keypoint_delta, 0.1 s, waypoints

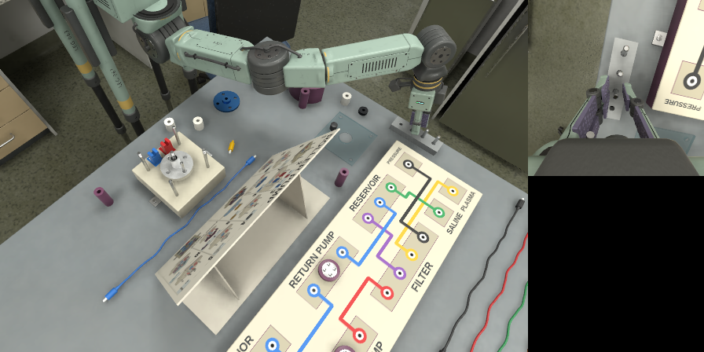R 444 734 561, 24 96 -13, -47 0 -88, 22. Base. Camera 783, 2 88 47, 100 -3 0

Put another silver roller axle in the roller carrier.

R499499500492500481512500520 B500501500
